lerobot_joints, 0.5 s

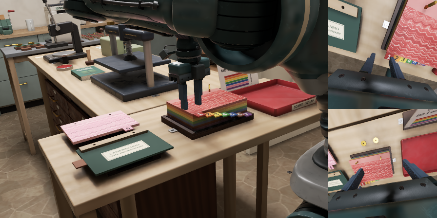R joints 113 35 -118 91 -72 76 58, 504 -186 207, 1 -1 -100, -15 -99 0, 110. L joints 98 17 -110 106 -88 71 -96, 382 21 113, 0 0 -100, -5 -100 0, 40. Torso joints 448. Base. Camera -252 615 423, 74 -58 -35, -64 -77 -8
{"right_j1.pos": 113.1, "right_j2.pos": 35.5, "right_j3.pos": -117.5, "right_j4.pos": 91.4, "right_j5.pos": -72.0, "right_j6.pos": 76.4, "right_j7.pos": 57.9, "right_grip.pos": 100, "left_j1.pos": 97.7, "left_j2.pos": 17.4, "left_j3.pos": -109.8, "left_j4.pos": 106.4, "left_j5.pos": -87.6, "left_j6.pos": 71.4, "left_j7.pos": -95.6, "left_grip.pos": 37, "t1.pos": 448.3, "forward.pos": 0.0, "left.pos": 0.0, "turn_left.pos": 0.0}

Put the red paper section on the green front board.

{"right_j1.pos": 113.1, "right_j2.pos": 35.5, "right_j3.pos": -117.5, "right_j4.pos": 91.4, "right_j5.pos": -72.0, "right_j6.pos": 76.4, "right_j7.pos": 57.8, "right_grip.pos": 100, "left_j1.pos": 97.4, "left_j2.pos": 13.5, "left_j3.pos": -108.4, "left_j4.pos": 104.9, "left_j5.pos": -87.3, "left_j6.pos": 71.9, "left_j7.pos": -99.5, "left_grip.pos": 37, "t1.pos": 448.3, "forward.pos": -0.1, "left.pos": 0.2, "turn_left.pos": 0.0}
